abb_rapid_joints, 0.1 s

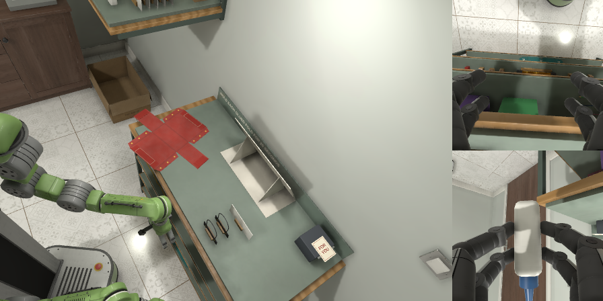R joints -10 -16 42 88 -4 -69 -50, 641 -182 950, 84 -19 -52, 19 98 -5, 25, tips 19 -20 146, 18 21 146, -18 21 146, -18 -19 146. L joints -5 -14 73 45 46 -129 0, 512 158 857, 2 0 -100, -62 79 -1, 100, tips 18 58 147, 18 -58 147, -18 -58 147, -18 57 147. Torso joints 703. Base. Camera 620 -268 2108, 9 58 -81, 99 5 15
T_ROB_R: MoveAbsJ [-10.3,-15.7,41.6,87.6,-4.0,-68.8,-49.6], vmax, fine, tool0;
T_ROB_R: g_MoveTo 24.5;
T_ROB_R: Set_thumb [18.6,-20.0,146.2];
T_ROB_R: Set_index [18.4,20.5,146.2];
T_ROB_R: Set_middle [-18.4,21.1,146.3];
T_ROB_R: Set_ring [-18.4,-19.4,146.3];
T_ROB_L: MoveAbsJ [-5.2,-13.8,72.9,44.9,46.5,-129.1,-0.1], vmax, fine, tool0;
T_ROB_L: g_MoveTo 99.8;
T_ROB_L: Set_thumb [18.5,58.3,146.7];
T_ROB_L: Set_index [18.4,-57.5,146.9];
T_ROB_L: Set_middle [-18.4,-57.7,146.7];
T_ROB_L: Set_ring [-18.4,57.4,146.9];
Set_torso [702.9];
Set_base [0.0,0.0,0.0];

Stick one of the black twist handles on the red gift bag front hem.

T_ROB_R: MoveAbsJ [-10.2,-15.7,41.6,87.5,-4.0,-68.8,-49.6], vmax, fine, tool0;
T_ROB_R: g_MoveTo 10.0;
T_ROB_R: Set_thumb [18.5,-6.8,141.3];
T_ROB_R: Set_index [18.4,0.2,138.4];
T_ROB_R: Set_middle [-18.4,0.8,138.6];
T_ROB_R: Set_ring [-18.4,0.7,138.6];
T_ROB_L: MoveAbsJ [-6.2,-10.7,70.1,43.4,43.2,-130.2,-3.4], vmax, fine, tool0;
T_ROB_L: g_MoveTo 100.5;
T_ROB_L: Set_thumb [18.5,58.4,146.6];
T_ROB_L: Set_index [18.4,-57.9,146.9];
T_ROB_L: Set_middle [-18.4,-57.6,146.6];
T_ROB_L: Set_ring [-18.4,57.7,146.8];
